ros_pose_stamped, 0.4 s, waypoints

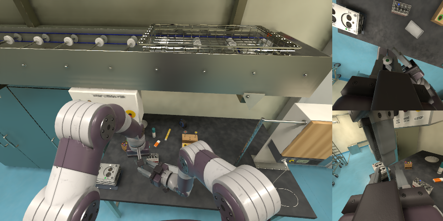R 411 71 261, 57 81 -13, 82 -58 0, 40. L 416 78 305, 1 0 -100, 0 -100 0, 27. Base. Camera 27 -8 957, 75 -7 -66, -9 -100 0
right_pose: {position: {x: 0.4111, y: 0.0713, z: 0.2614}, orientation: {x: -0.668, y: -0.345, z: -0.585, w: 0.305}}
right_gripper: {position: 0.0400}
left_pose: {position: {x: 0.4155, y: 0.0784, z: 0.3052}, orientation: {x: 1.000, y: 0.000, z: 0.003, w: 0.001}}
left_gripper: {position: 0.0269}
base: {forward: 0.0000, left: 0.0000, turn_left: 0.000}

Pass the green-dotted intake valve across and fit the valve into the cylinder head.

right_pose: {position: {x: 0.3912, y: 0.0320, z: 0.2625}, orientation: {x: -0.724, y: -0.348, z: -0.536, w: 0.261}}
left_pose: {position: {x: 0.4211, y: 0.1026, z: 0.3053}, orientation: {x: 1.000, y: 0.000, z: 0.004, w: 0.000}}
left_gripper: {position: 0.0211}
base: {forward: 0.0002, left: 0.0002, turn_left: 0.000}
